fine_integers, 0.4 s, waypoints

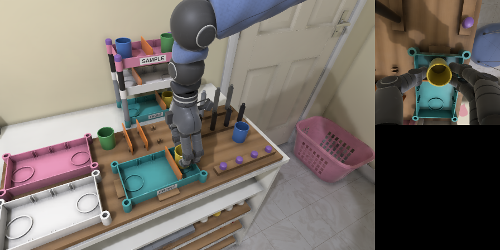R 672 -221 90, -1 0 -100, -93 37 1, 40, tips 0 -30 176, 15 33 178, -15 32 178. Base. Camera 383 116 577, 48 -58 -66, -74 -67 6
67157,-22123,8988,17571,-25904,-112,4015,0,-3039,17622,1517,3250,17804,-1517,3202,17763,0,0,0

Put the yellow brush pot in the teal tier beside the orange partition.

67113,-22109,7587,17586,-25923,-93,2556,0,-1728,17224,1517,2085,17522,-1517,2180,17519,-1,0,-3
